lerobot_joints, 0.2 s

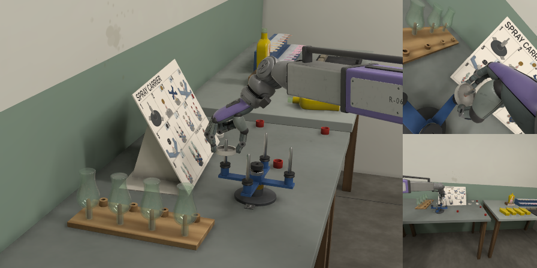R joints 42 84 171 32 -63 -62, 641 -396 127, 0 0 -100, 98 18 0, 47, tips 15 16 122, 24 78 123, 7 77 123, -8 29 64, -17 31 56. Torso joints 701. Base. Camera 240 1141 720, 27 -90 -33, -95 -30 2
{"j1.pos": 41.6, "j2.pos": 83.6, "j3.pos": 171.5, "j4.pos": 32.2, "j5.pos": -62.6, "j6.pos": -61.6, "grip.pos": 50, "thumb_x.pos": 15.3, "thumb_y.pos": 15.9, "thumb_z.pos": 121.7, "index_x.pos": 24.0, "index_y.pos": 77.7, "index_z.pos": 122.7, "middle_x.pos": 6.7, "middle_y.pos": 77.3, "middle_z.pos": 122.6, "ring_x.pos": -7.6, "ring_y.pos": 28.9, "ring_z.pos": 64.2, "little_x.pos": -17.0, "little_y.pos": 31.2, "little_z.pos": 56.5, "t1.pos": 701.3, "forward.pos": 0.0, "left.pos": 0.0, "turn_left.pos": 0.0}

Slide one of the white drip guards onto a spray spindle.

{"j1.pos": 41.6, "j2.pos": 81.7, "j3.pos": 173.6, "j4.pos": 32.7, "j5.pos": -61.0, "j6.pos": -62.7, "grip.pos": 34, "thumb_x.pos": 16.0, "thumb_y.pos": 30.2, "thumb_z.pos": 119.0, "index_x.pos": 23.3, "index_y.pos": 70.7, "index_z.pos": 122.0, "middle_x.pos": 6.5, "middle_y.pos": 69.2, "middle_z.pos": 120.7, "ring_x.pos": -7.8, "ring_y.pos": 29.2, "ring_z.pos": 63.2, "little_x.pos": -16.6, "little_y.pos": 31.3, "little_z.pos": 57.0, "t1.pos": 701.3, "forward.pos": 0.0, "left.pos": 0.0, "turn_left.pos": 0.0}
